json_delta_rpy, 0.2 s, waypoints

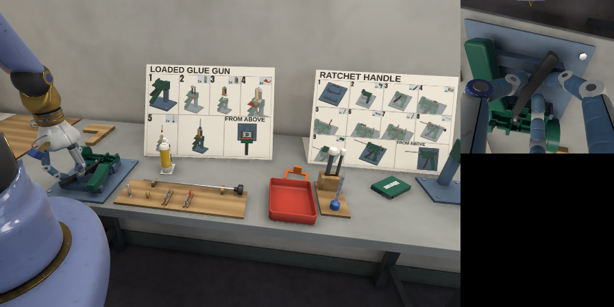R 375 69 39, 3 -7 -100, 50 87 -4, 26, tips 0 -22 147, 18 11 146, -18 11 147. Base. Camera -222 -314 443, 86 -5 -50, -4 -100 2

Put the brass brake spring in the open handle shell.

{"arm": {"position": {"x": -1.6, "y": -4.8, "z": 17.3}, "rotation": {"roll": 0.0, "pitch": 0.0, "yaw": 0.5}, "grip": 0.18, "thumb": {"thumb_x": 0.0, "thumb_y": 1.7, "thumb_z": -0.1}, "index": {"index_x": -0.3, "index_y": -0.1, "index_z": 0.0}, "middle": {"middle_x": 0.4, "middle_y": -1.0, "middle_z": 0.0}}, "base": {"forward": 0.1, "left": 0.0, "turn_left": 0.0}}
